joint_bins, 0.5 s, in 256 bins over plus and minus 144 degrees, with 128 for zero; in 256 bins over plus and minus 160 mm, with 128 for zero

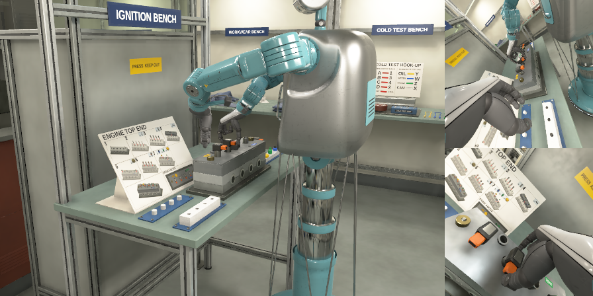R joints 72 5 -102 108 32 -96 106, 367 40 183, -1 -3 -100, 100 0 -1, 40, tips 16 8 125, 15 82 126, 6 45 63. L joints 79 108 -95 122 118 -51 -62, 270 397 265, 0 0 -100, -50 87 0, 32, tips 16 -23 124, 24 -70 125, 6 -70 125. Torso joints 451. Base. Camera -383 1492 572, 46 -85 -25, -88 -47 0

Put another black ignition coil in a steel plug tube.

129 128 129 129 129 127 128 116 127 130 128 128 128 128 128 128 135 128 128 128 128 128 128 128 85 128 128 128 128 128 128 128 128 128 128 128 128 128
